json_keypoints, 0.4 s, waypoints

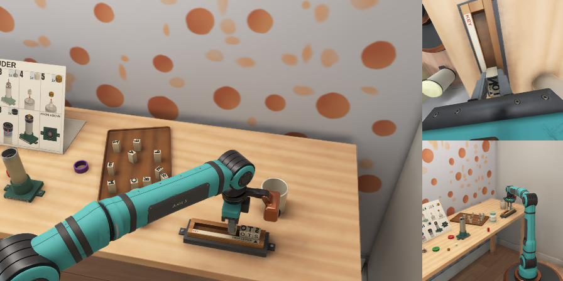R 178 -598 79, 0 0 -100, 78 -62 0, 22. Camera -549 -185 1118, 69 -33 -65, -44 -90 -1
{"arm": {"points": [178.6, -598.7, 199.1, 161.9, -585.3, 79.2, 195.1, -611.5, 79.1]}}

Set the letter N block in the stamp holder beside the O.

{"arm": {"points": [174.8, -602.6, 189.0, 166.7, -596.1, 69.0, 182.7, -608.7, 69.0]}}
